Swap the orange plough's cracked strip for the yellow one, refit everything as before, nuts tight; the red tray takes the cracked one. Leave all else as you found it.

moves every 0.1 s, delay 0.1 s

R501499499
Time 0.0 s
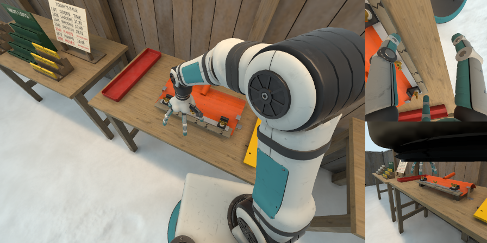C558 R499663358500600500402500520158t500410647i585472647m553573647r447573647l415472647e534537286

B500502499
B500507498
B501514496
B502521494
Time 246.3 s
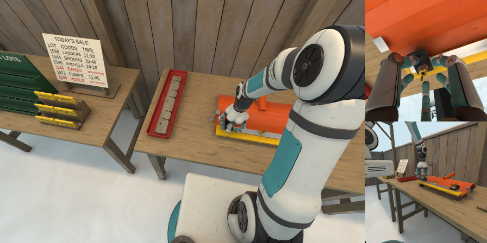C558 R561683358500600500508500400057t500461647i533489647m520528647r479529647l462488647e554540295

Rt500497500l496499500
Rt500501500l500501500
R500498499t500502500l502501500
Rl503501500
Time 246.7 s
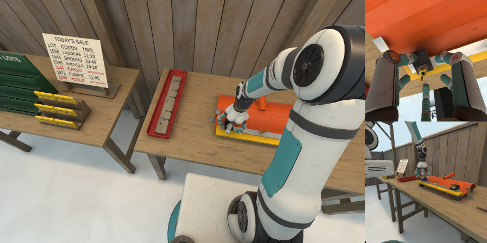C558 R561683358500600500508500400073t500454646i541487647m526536647r474535646l455486646e554540295

R501497499
R501497499
hold
R500498499
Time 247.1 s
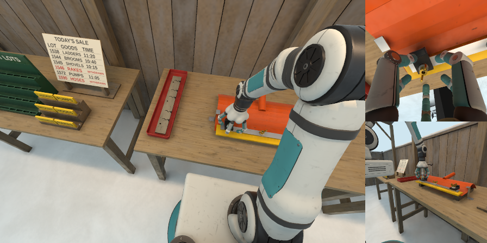C558 R561682358500600500508500400072t500456646i541487647m526536647r474535646l458486646e554540294

R500498498
R501499496
R501499495
R501499496
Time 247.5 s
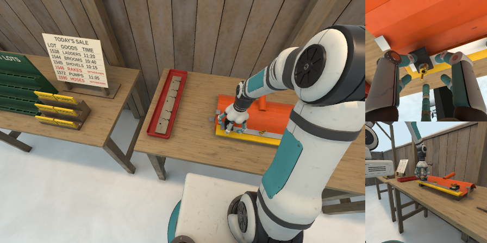C558 R560682357500600500508500400072t500456646i541487647m526536647r474535646l458487646e554540294

R501499496
R501499496
R501499496
R501499495
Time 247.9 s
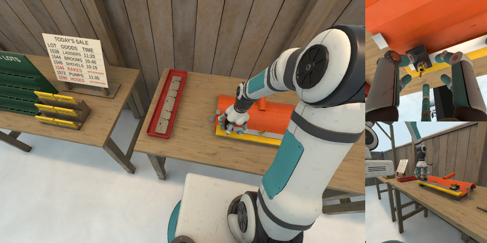C558 R560682356500600500508500400072t500456646i541487647m526536647r474535646l458487646e554539293

R501499495
R501500495
R501500496
R501499496
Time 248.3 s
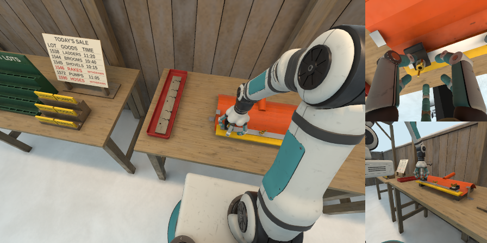C558 R561682354500600500508500400072t500456646i541487647m526536647r474535646l458487646e554539292

R501499495
R500499495
hold
hold
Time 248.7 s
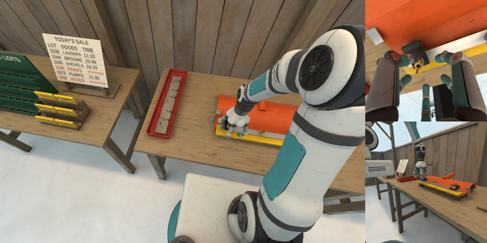C558 R561682353500600500508500400072t500456646i541487647m526536647r474535646l458487646e554538291

R501499499
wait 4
R501500499
hold
hold
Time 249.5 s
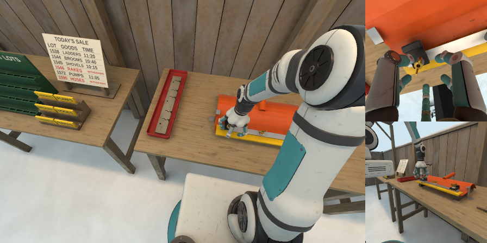C558 R561682353500600500508500400072t500456646i541487647m526536647r474535646l458487646e554538291

R501499498
hold
R506499497500494500500
R514499496500484500500
R520499494500475500500
R523499492500468500500
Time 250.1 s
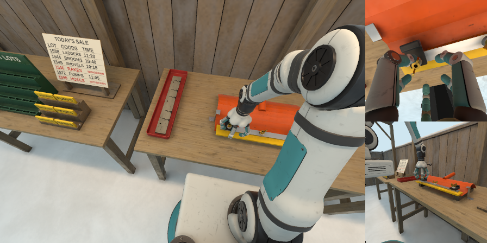C558 R563682352500600500519500402073t500455647i541487647m526536647r474535646l458487646e555538291

R522499491500465500500
R516499490500465500500t500504499
R508499490500464500500t500505499
R500500493500464500500t500506499
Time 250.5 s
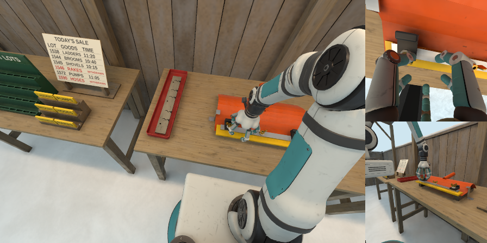C558 R571682349500600500564500424075t500453647i542487647m526536647r474535646l458487646e558538289

R493500500500464500500
R488500509500463500500
R487500518500464500500
R489500525500464500500t500497501
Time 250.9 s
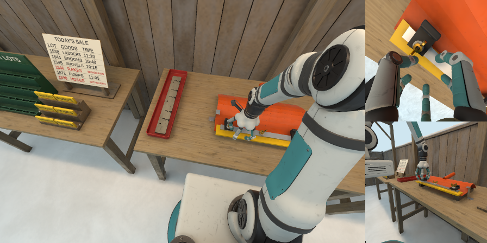C558 R569682351500600500597500476069t500461645i542487647m526536647r474535646l458487646e557539292

R493500528500464500500t500495501
R497500529501464500500t500494501
R502499529501465500500t500495501
R505499527501465500500
